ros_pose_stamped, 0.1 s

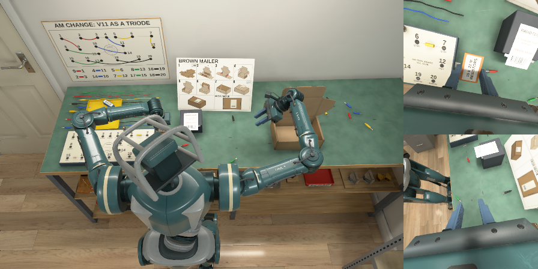R 436 -382 224, -1 67 -74, 100 1 -1, 35. L 468 85 139, 18 0 -98, 0 -100 0, 41. Base. Camera -421 -130 1360, 57 1 -82, -2 -100 -2
right_pose: {position: {x: 0.4360, y: -0.3822, z: 0.2240}, orientation: {x: -0.659, y: -0.661, z: -0.250, w: 0.256}}
right_gripper: {position: 0.0350}
left_pose: {position: {x: 0.4675, y: 0.0849, z: 0.1390}, orientation: {x: 0.996, y: 0.000, z: 0.088, w: 0.002}}
left_gripper: {position: 0.0409}
base: {forward: 0.0000, left: 0.0000, turn_left: 0.000}

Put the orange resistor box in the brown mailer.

right_pose: {position: {x: 0.4363, y: -0.3824, z: 0.2238}, orientation: {x: -0.659, y: -0.661, z: -0.250, w: 0.256}}
left_pose: {position: {x: 0.4678, y: 0.0848, z: 0.1392}, orientation: {x: 0.996, y: 0.000, z: 0.088, w: 0.002}}
left_gripper: {position: 0.0312}
base: {forward: 0.0000, left: -0.0229, turn_left: 0.002}
